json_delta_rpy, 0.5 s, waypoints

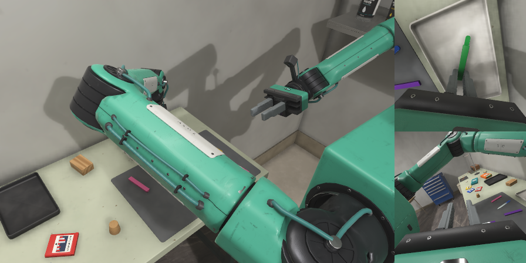R 403 -21 237, -2 100 -9, 96 0 -27, 27. L 705 123 17, -1 -1 -100, 90 -43 -1, 12. Camera 16 495 684, 60 -48 -64, -60 -80 5

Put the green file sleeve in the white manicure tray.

{"right": {"position": {"x": 0.7, "y": 0.1, "z": 0.5}}, "left": {"position": {"x": -0.3, "y": -0.7, "z": -2.8}, "grip": 0.00}}
